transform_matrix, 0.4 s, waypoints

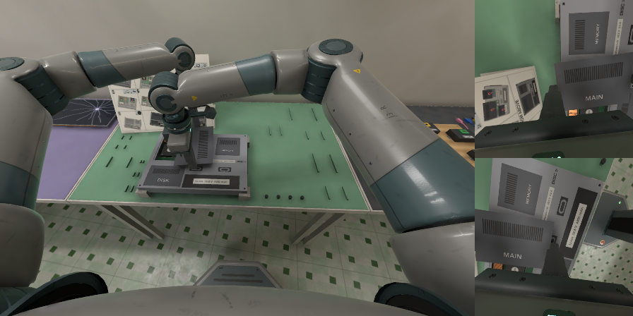R 465 162 83, -1 -1 -100, -99 -11 1, 0. L 669 183 86, 1 -1 -100, -99 -10 -1, 0. Base. Camera 131 4 548, 62 2 -78, 3 -100 0
right matrix: 0.114 -0.993 -0.014 0.465 -0.993 -0.114 -0.007 0.162 0.005 0.015 -1.000 0.083; gripper: 0.000
left matrix: 0.103 -0.995 0.014 0.669 -0.995 -0.103 -0.006 0.183 0.007 -0.014 -1.000 0.086; gripper: 0.000
base: 0.000 0.000 0.000

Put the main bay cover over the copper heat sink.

right matrix: 0.515 -0.857 -0.005 0.485 -0.857 -0.515 -0.003 0.134 0.000 0.006 -1.000 0.090
left matrix: 0.512 -0.859 -0.002 0.653 -0.859 -0.512 -0.003 0.235 0.001 0.003 -1.000 0.089
